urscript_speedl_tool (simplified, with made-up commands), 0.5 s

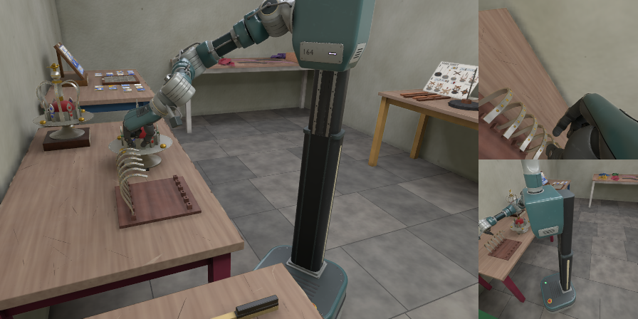R -298 354 904, -22 89 39, -93 -8 -35, 5, tips 15 31 124, 16 59 124, 6 43 73, -10 40 65, -21 39 59. Base. Camera 1308, 1 40 92, 100 -3 0

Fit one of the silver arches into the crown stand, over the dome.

speedl(in_tool([0.183, 0.101, 0.001, -0.09, -0.26, -0.13]), a=5)
rq_move(234)
set_thumb([-0.001, -0.009, 0.003])
set_index([-0.001, 0.014, 0.003])
set_middle([0.000, -0.001, 0.002])
set_ring([0.001, 0.000, 0.003])
set_little([0.000, 0.001, 0.003])
set_base([0.000, 0.000, 0.000])
